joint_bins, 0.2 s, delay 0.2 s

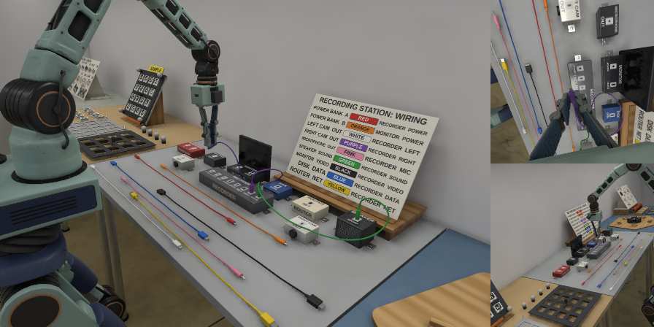R joints -21 31 -11 100 3 50 92, 522 86 177, 1 -6 -100, 99 13 0, 12. Torso joints 370. Base. Camera -103 -822 533, 61 70 -37, 76 -64 3

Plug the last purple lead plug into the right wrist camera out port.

122 131 110 129 105 128 138 0 128 128 128 128
